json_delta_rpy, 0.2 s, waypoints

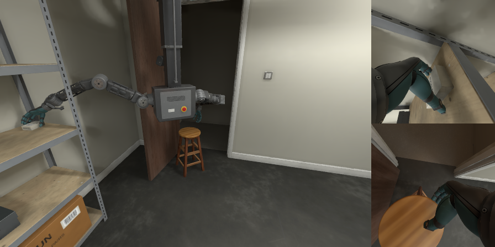R 475 -399 664, -27 59 -76, 33 -69 -65, 62, tips 15 8 124, 21 85 126, 4 85 125, -12 86 122. L 69 1010 971, -49 34 -80, -43 -89 -12, 96, tips 15 8 124, 21 -102 125, 4 -103 125, -13 -103 122. Base. Camera -1270 327 1397, 87 -30 -38, -33 -95 -1

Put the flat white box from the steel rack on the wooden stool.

{"right": {"position": {"x": 0.6, "y": 0.3, "z": 0.1}, "thumb": {"thumb_x": 0.1, "thumb_y": 0.0, "thumb_z": 0.0}, "index": {"index_x": 0.0, "index_y": 0.7, "index_z": -0.1}, "middle": {"middle_x": 0.0, "middle_y": 0.2, "middle_z": 0.0}, "ring": {"ring_x": 0.0, "ring_y": 0.2, "ring_z": 0.0}}, "left": {"position": {"x": -2.0, "y": 0.9, "z": -6.5}, "rotation": {"roll": 0.1, "pitch": 0.0, "yaw": 0.1}, "thumb": {"thumb_x": 0.0, "thumb_y": 0.0, "thumb_z": 0.1}, "index": {"index_x": 0.0, "index_y": -0.4, "index_z": -0.2}, "middle": {"middle_x": 0.0, "middle_y": 0.3, "middle_z": 0.4}, "ring": {"ring_x": 0.0, "ring_y": -0.2, "ring_z": 0.0}}, "base": {"forward": -0.1, "left": -0.1, "turn_left": 0.0}}
